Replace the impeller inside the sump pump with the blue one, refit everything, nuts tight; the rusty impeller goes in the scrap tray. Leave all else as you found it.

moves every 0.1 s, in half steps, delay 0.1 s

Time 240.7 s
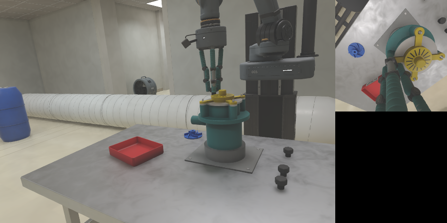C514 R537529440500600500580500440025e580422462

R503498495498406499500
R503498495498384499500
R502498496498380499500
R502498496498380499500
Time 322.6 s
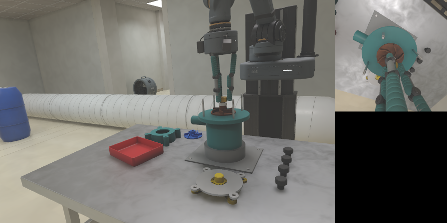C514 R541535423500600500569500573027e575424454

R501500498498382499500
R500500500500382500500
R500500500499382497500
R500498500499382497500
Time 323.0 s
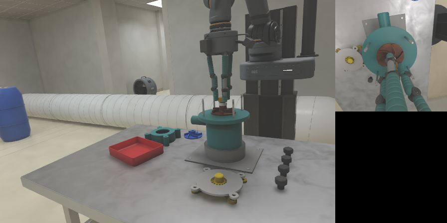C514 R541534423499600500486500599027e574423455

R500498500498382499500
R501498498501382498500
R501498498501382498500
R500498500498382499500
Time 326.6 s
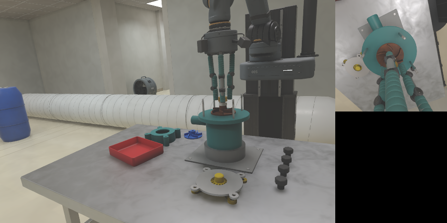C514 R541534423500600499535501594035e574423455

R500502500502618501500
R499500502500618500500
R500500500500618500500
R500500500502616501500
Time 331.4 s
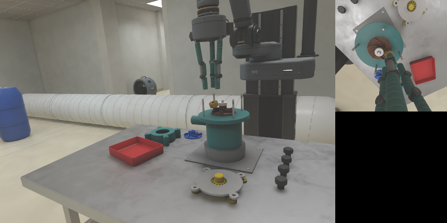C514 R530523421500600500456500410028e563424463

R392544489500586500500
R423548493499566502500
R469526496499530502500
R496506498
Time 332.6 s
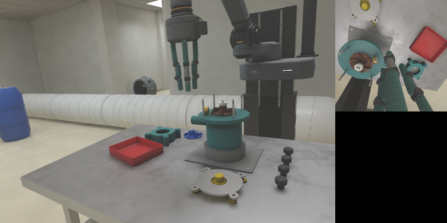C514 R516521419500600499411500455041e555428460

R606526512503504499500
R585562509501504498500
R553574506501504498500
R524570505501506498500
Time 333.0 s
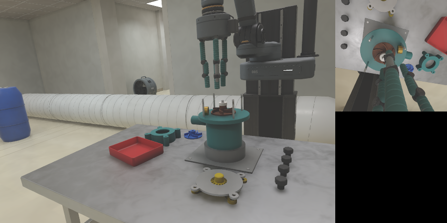C514 R538525422500600500410499457042e569422463

R508548502
R502526501500504500500
R500514500
R500510500500502500500
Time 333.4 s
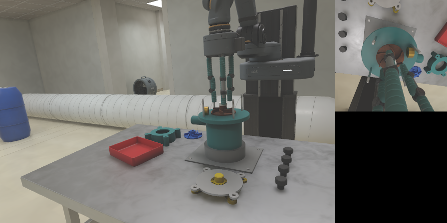C514 R541536423500600500408500461042e567423459

hold
hold
R500500500
hold
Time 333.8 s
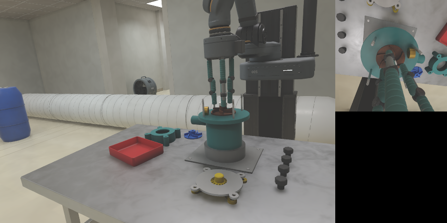C514 R541538423500600500408500462042e567424458

R500500500500500500476
hold
hold
hold
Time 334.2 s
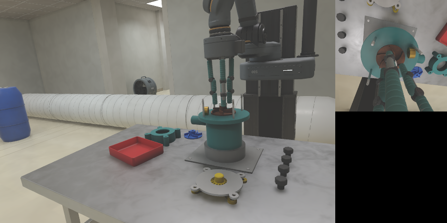C514 R541538423500600500408500462031e567424458

hold
hold
hold
hold
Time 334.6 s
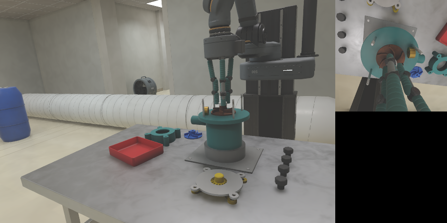C514 R541538423500600500408500462024e567424458

R500498500500500500490
R500494500
R500486500500498500500
R500474500500496500500
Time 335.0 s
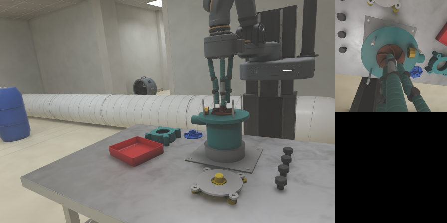C514 R541537423500600500408500461023e567424458

R496462498500496500500
R478446487500496500500
R453436474500494500500
R427448462501494498500
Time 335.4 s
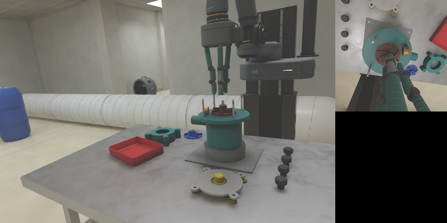C514 R538526421500600500409500458023e569422461

R411474454501494498500
R410510453500494500500
R417542456499494502500
R428572464496494503500
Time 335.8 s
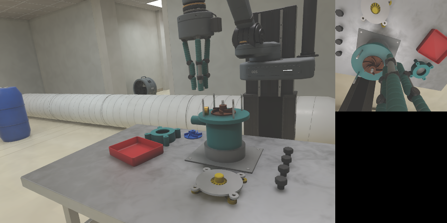C514 R520523411501600501411502454023e557430454

R441596471496494503500
R453608477
R465616480499496502500
R475620488499494502500
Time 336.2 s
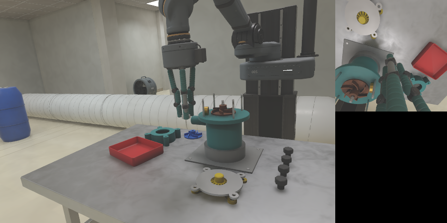C514 R509544405501600501413501451023e545444445

R484620492497494501500
R489618495496494503500
R492612498497494501500
R496588498499496502500
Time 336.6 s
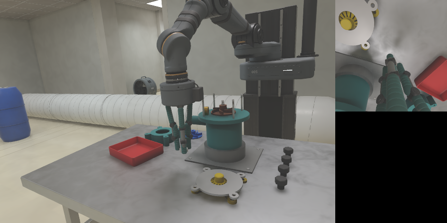C514 R506569403501600501415501447023e539460439

R497564501499496502500
R500540500
R501526503
hold
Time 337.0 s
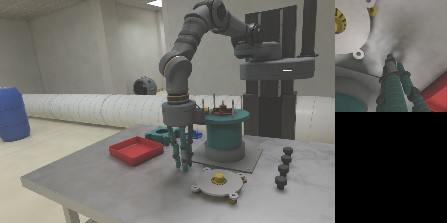C514 R505582403500600500417500444023e536471437

R500504500500498500500
hold
hold
R500500500
hold
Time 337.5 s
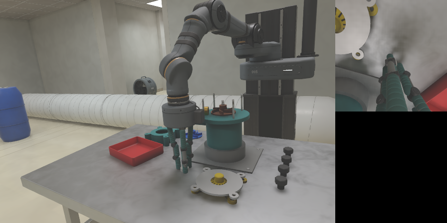C514 R505582403500600500417500444023e536471437

hold
hold
R500502500500498500518
R500504500
hold
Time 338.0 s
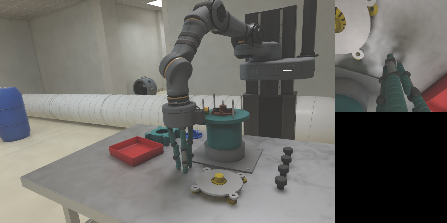C514 R505582403500600500418500443024e536471437

hold
hold
R498500499
R498488499500502500500
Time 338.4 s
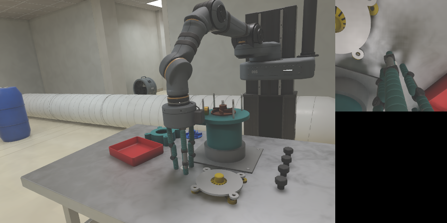C514 R505583403500600500418500443041e536471437

R500472500500504500500
R502444501500506500500
R504418502500508500500
R505398503500508500500
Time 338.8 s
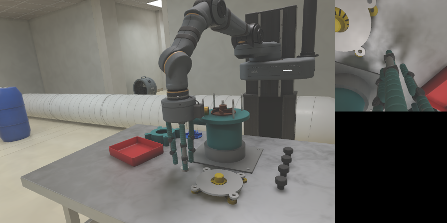C514 R505576403500600500416500445042e537466438

R509388504501506498500
R514384507501506498500
R520384510503508499500
R527386513503508499500
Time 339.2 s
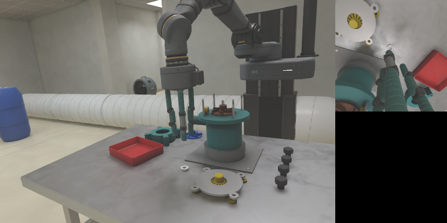C514 R507552404500600499413499450042e542450443

R534388517501508498500
R545394522501508498500
R554402527503508499500
R566420533503508499500
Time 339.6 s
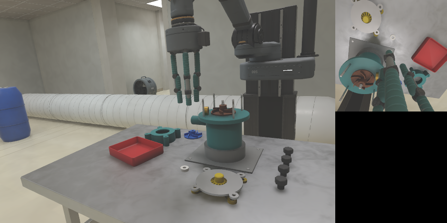C514 R514528408499600499410499456042e551435451

R576444540501508498500
R583482544502508496500
R583522544504506497500
R568562534503506499500
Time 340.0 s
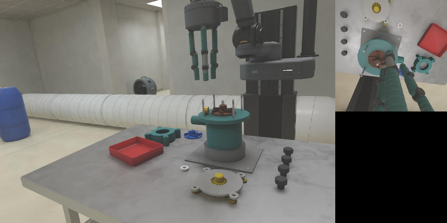C514 R530516417500600499408499461042e565423461

R550586525501508498500
R529584514501508498500
R512570508501508498500
R505548503501508498500
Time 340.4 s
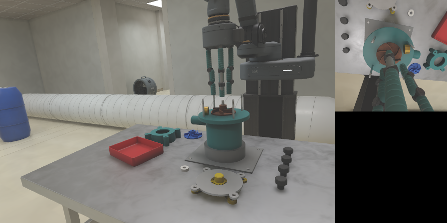C514 R541532422500600500406500466042e569422461

R504530502500506500500
R500516500
R500510500500502500500
hold
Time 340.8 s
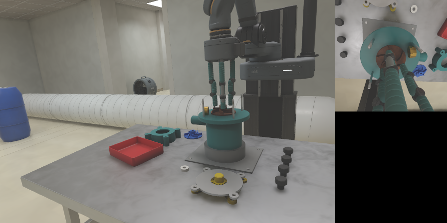C514 R542540423500600500405500470042e566425457

R500502500
hold
hold
R500500500500500500472
hold
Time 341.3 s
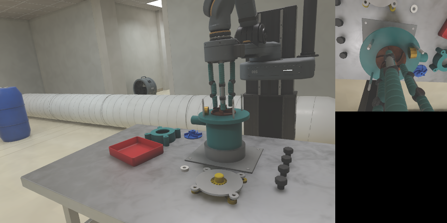C514 R541540423500600500404500471042e566425456

hold
hold
hold
hold
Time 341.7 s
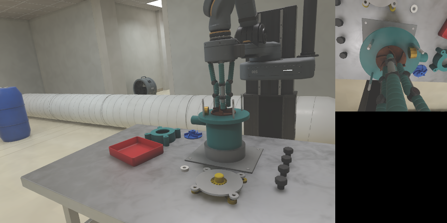C514 R542540423500600500404500471023e566425456

hold
hold
hold
hold
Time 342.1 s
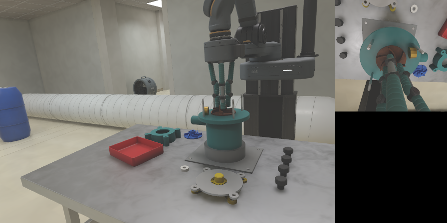C514 R541540423500600500404500471022e566425456

R500496500
R500488500
R500476500
R500464500500502500500
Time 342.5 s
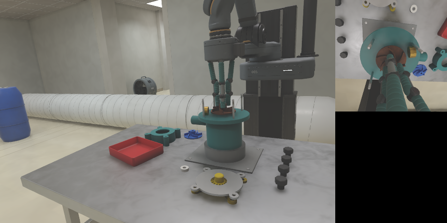C514 R542539423500600500404500471022e566425457

R500452500
R500448500500502500500
R495442502500502500500
R483432503500502500500
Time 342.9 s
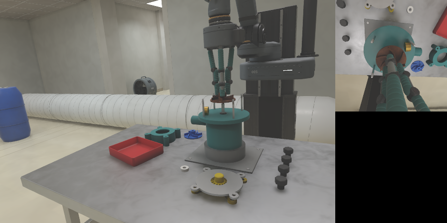C514 R541528423500600500404500472022e570422462

R464434509500502500500
R441452515500504500500
R417480523
R397506527500502500500
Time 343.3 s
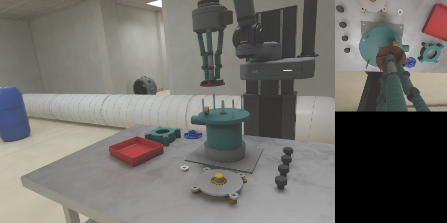C514 R532516425500600500403500475022e568420467

R389526530
R389542530499502502500
R394552530499504502500
R398558530
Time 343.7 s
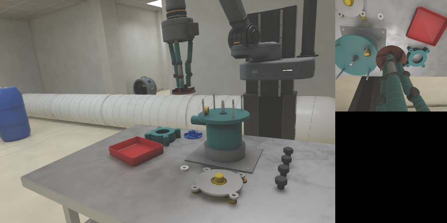C514 R508523432501600501403501476022e552427466

R401566529498502504500
R403572525498502504500
R408574523499502502500
R412580523499504502500
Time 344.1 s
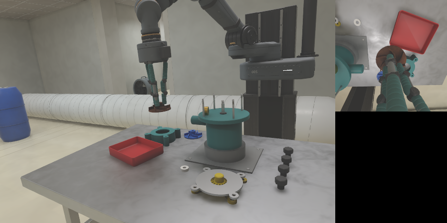C514 R484540438502600501402502478022e530444466

R418586522
R428590518498502504500
R445584513
R465568507498502504500
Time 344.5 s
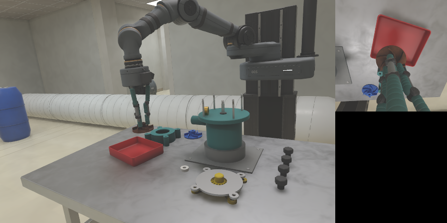C514 R470557443501600501402501480022e519459467

R483546503
R494528499
R498516499
hold
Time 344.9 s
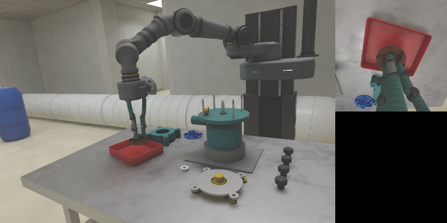C514 R466567443500600500402500481022e515470467

hold
hold
R501498498
hold
hold
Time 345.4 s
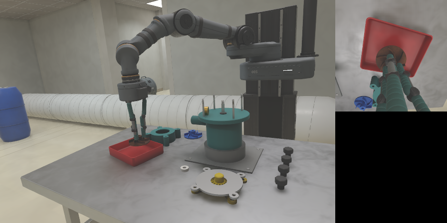C514 R466567443500600500402500481022e515470467

R497510501
R496524500
R496538500
R498542499
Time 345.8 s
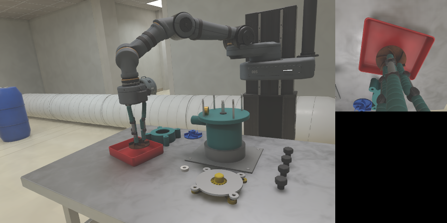C514 R466571443500600500402500480022e515473467

R500534500
R500522500
R500510500
hold
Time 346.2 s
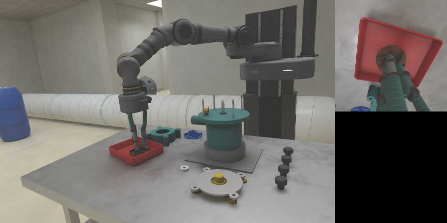C514 R466577443500600500402500480022e514479466

hold
R500500500
hold
hold
hold
R500498500
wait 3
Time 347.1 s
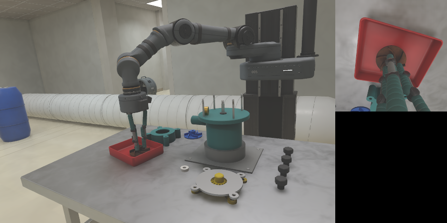C514 R466577443500600500402500480022e514478466

R500502500500498500520
R500504500
R500504500
hold
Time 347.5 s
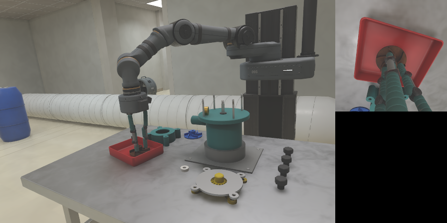C514 R466578443500600500402500480034e514479466

hold
R500498500500502500500
R500486500500518500500
R502468501500540500500
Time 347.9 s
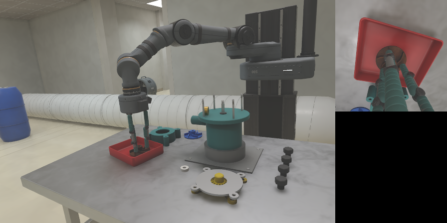C514 R465578443500600500402500482042e514479466

R510440498501568498500
R521418493501594498500
R538406486502608501500
R556404481503614499500
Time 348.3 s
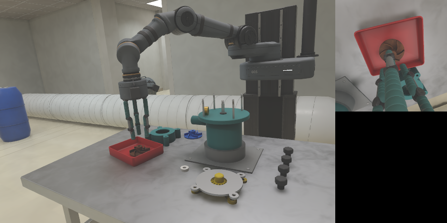C514 R468563442500600499408500539042e516468466

R570406477503616499500
R575414475501616498500
R584422470501616498500
R589426468502618496500
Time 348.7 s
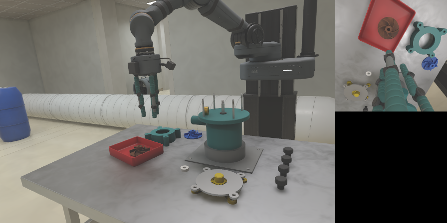C514 R483543437499600499471501596042e530448462

R594432468504616497500
R597440468503616499500
R602448466503616499500
R605456465502616496500
